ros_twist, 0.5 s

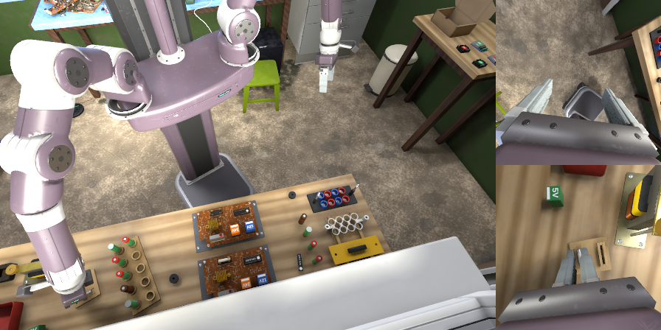R 356 -589 51, -3 -41 -91, -100 5 1, 14. L 203 504 173, 30 -4 -95, 47 -86 18, 94. Base. Camera 678 -199 852, -43 29 -86, 57 82 -1

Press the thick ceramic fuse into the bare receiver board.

right_twist: {linear: {x: -0.001, y: 0.000, z: -0.042}, angular: {x: 0.00, y: 0.00, z: 0.00}}
right_gripper: {position: 0.014}
left_twist: {linear: {x: 0.000, y: 0.000, z: 0.000}, angular: {x: 0.00, y: 0.00, z: 0.00}}
left_gripper: {position: 0.094}
cmd_vel: {linear: {x: 0.000, y: 0.000}, angular: {z: 0.000}}
